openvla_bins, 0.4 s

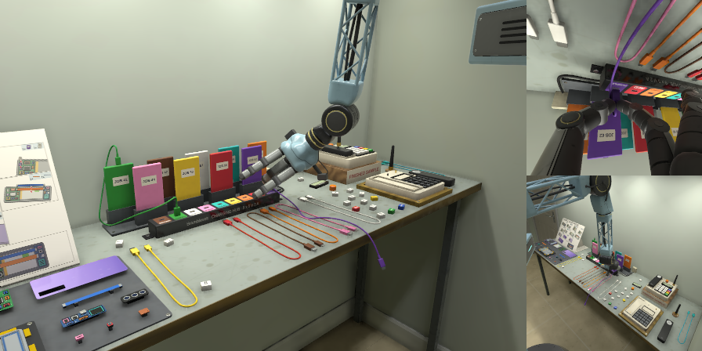R 22 8 1131, -64 56 53, -53 19 -83, 0, tips 0 -10 176, 30 114 166, 0 13 178, -30 126 155. Base. Camera 1231, 0 -96 -29

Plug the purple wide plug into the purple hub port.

128 131 129 127 126 129 1 128 123 128 128 134 123 128 130 129 128 128 128 128 128 128
